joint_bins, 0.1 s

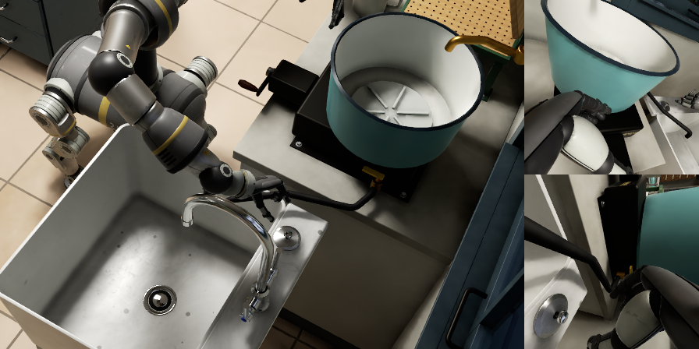R joints -5 124 4 88 19 32 25, 732 -411 413, 70 -10 -71, 15 99 0, 35, tips 13 6 105, 13 72 105, 5 37 63, -8 34 56, -18 33 50. L joints 91 42 -27 126 86 -85 98, 578 60 568, -21 -84 -50, -94 3 35, 81, tips 13 10 103, 18 -89 104, 3 -89 105, -11 -90 102, -24 -88 86. Torso joints 137. Camera 992 -1266 1896, -19 52 -84, 88 47 9

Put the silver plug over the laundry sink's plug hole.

117 128 135 122 130 128 125 91 128 130 128 128 126 128 128 128 128 128 128 128 128 128 128 128 128 128 128 128 128 128 255 128 128 128 128 128 128 128 128 128 128 128 128 128 128 128 128
